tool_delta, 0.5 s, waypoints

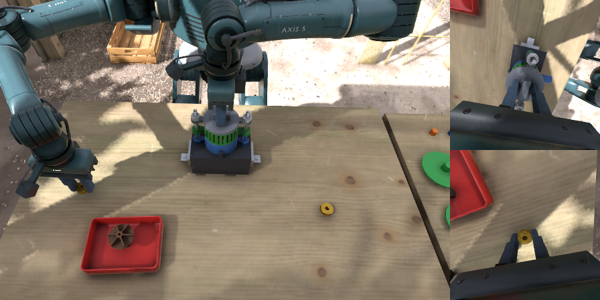R -315 599 323, -1 100 -1, -100 -1 6, 28. L 1 468 429, 0 100 1, 1 -1 100, 27. Base. Camera 640, 2 81 58, 100 -2 0

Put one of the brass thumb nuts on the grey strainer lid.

R456408417500500470491 L471484443500499485515
